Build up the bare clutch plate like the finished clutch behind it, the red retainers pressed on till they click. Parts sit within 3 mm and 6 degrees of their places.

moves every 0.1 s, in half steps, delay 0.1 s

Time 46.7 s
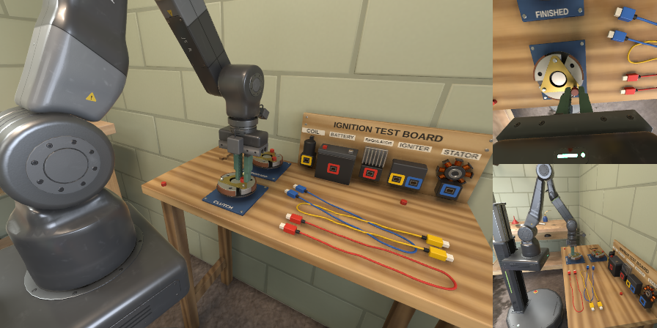C525 R499571377500600500586500449014e462430356

hold
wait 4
R500500497
hold
hold
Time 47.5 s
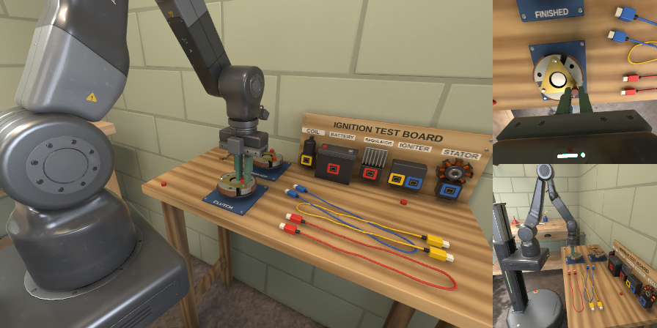C525 R500572377500600500586500449014e463431356

hold
R499504499
R499508499
R500512500
R500514500
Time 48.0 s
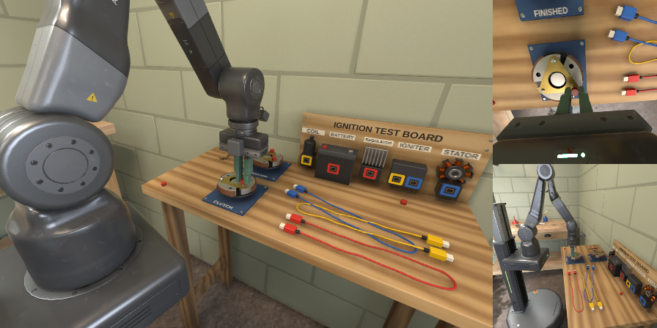C525 R500573377500600500586500449014e464432357

R499514499
R500514497
R499518499
R499522499
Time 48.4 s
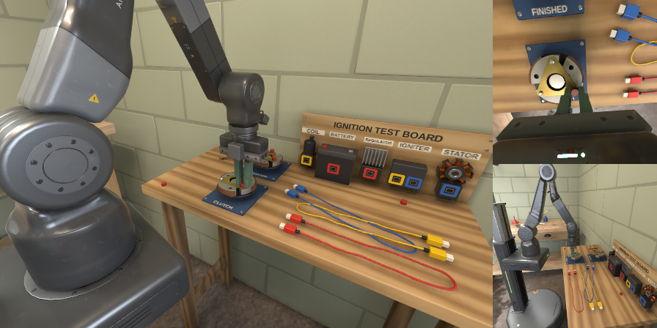C525 R500575377500600501586500449014e465432359

hold
hold
hold
R499510499
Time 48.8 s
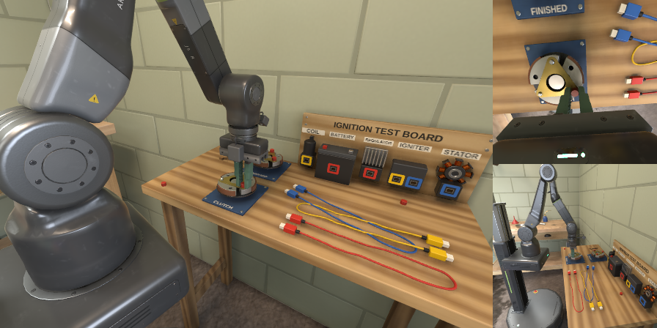C525 R500575377500600501586500449014e465433359

R499506499
R499500499
R499496499
hold
hold
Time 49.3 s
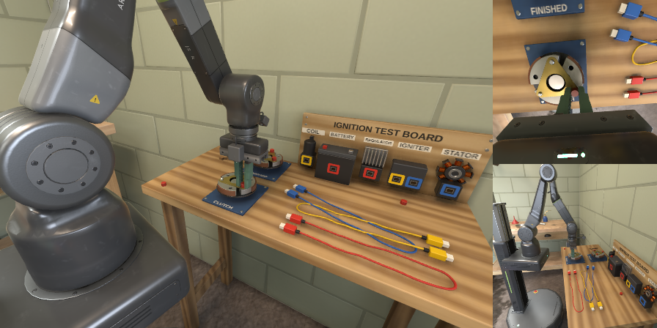C525 R500575377500600500586500449014e465433359

hold
R499496499500500500510
R499496499500500500508
hold
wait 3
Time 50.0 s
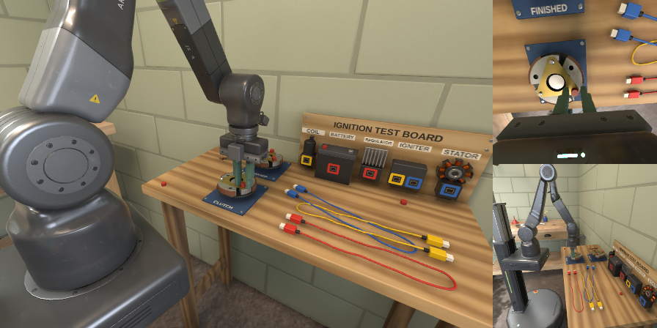C525 R500575377500600500586500449022e465432359

R500492497
R501476499
R513468499
R537470497
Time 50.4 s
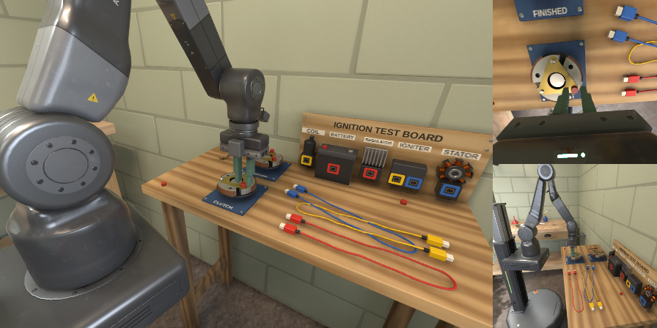C525 R502570377500600500586500449022e463431355

R565480498501500499508
R591492498503500497500
R603500496504500499500
R606500496504500499500
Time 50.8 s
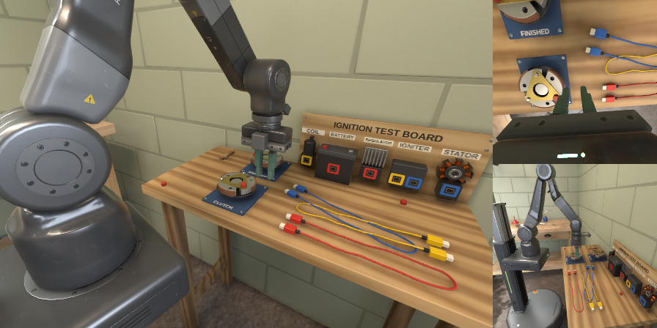C525 R519568376501600502586501449030e472433354

R606500496504500496500
R605500498504500496500
R605500498504500496500
R606498496
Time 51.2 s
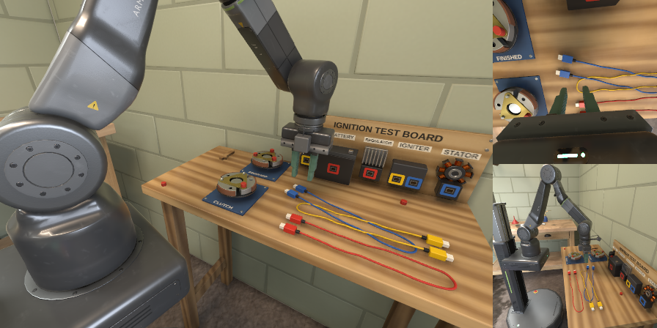C525 R543569376503600506586501449030e485439354

R606498496503500497500
R605500498504500496500
R603500496504500496500
R603498496504500496500
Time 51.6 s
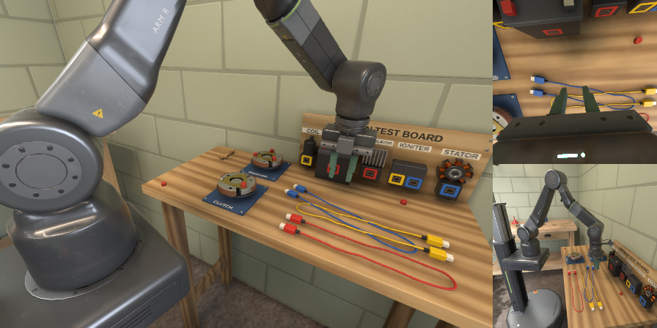C525 R567569375504600508586501449030e498447354

R605498498504500496500
R605498498504500496500
R603500496504500496500
R603500496504500496500
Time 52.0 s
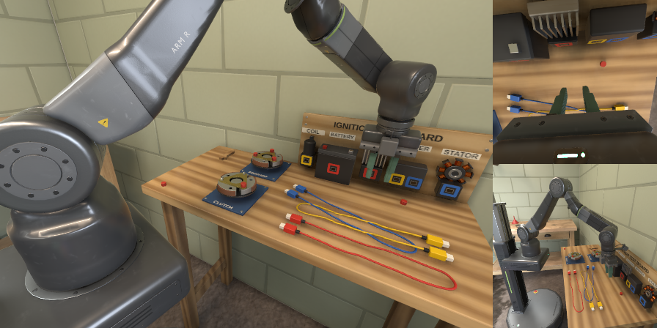C525 R590569375506599511586500449030e511459353

R591512498
R569532499503500497500
R542544500
R517546500
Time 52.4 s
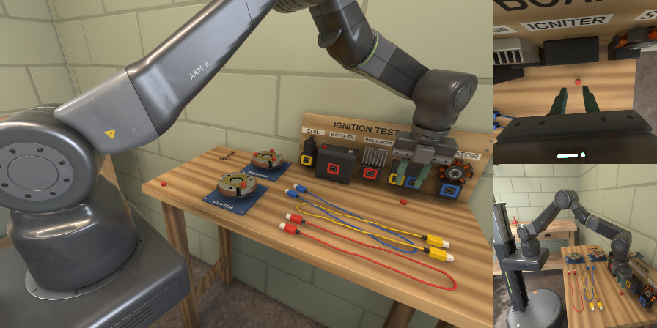C525 R607576374507599513586500449030e521473353

R501538499
R497524500
R497512500
R497508500
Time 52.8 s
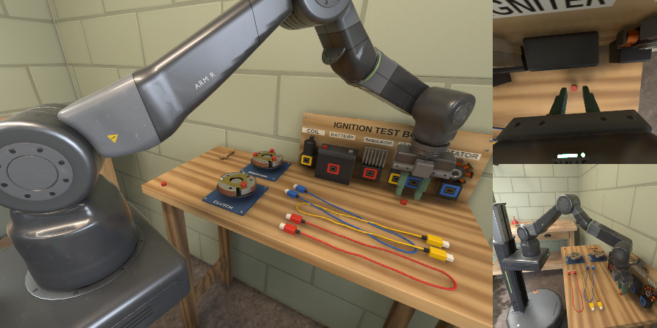C525 R607581374508599513586500449030e523476354

R497504500
hold
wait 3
R496496501
hold
